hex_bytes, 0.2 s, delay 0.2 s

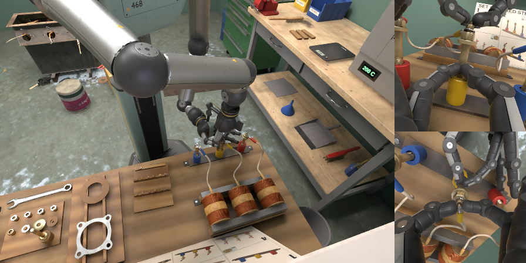R 115 639 498, -2 100 3, 64 -1 77, 4, tips 0 -13 130, 23 85 142, 0 9 131, -23 86 142. L 109 699 516, 42 -19 -88, -91 -10 -41, 0, tips 0 8 144, 23 -95 136, 0 -5 147, -23 -93 137. Base. Camera 762, 2 77 64, 100 -3 0

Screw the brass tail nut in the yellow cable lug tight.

8087FE7F97FF80231AED38008008008008557C88008008008008417CB800800800800800800FF6800800800800800800800800800800800800800800800
